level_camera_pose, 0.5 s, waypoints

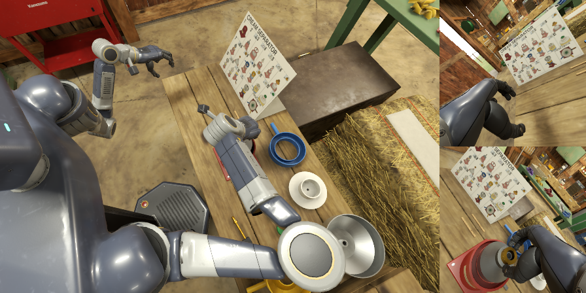R 70 635 314, 0 100 -1, 71 1 70, 38, tips 15 20 124, 24 73 125, 6 73 125, -10 41 61, -22 40 55. L -246 647 643, 21 96 16, -77 26 -59, 60, tips 15 -9 124, 23 -84 126, 7 -84 125, -10 -40 66, -21 -39 59. Base. Camera 864, -1 92 40, 100 1 0
R518659329500600499571501570038t500500500i500500500m500500500r500500500l500500500 L438662411521596516423526441060t500500500i500500500m500500500r500500500l500500500 B500500500

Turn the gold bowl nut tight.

R518658329500600500498500600037r500500504l501500504 L439662411521596516423526441060l500500499
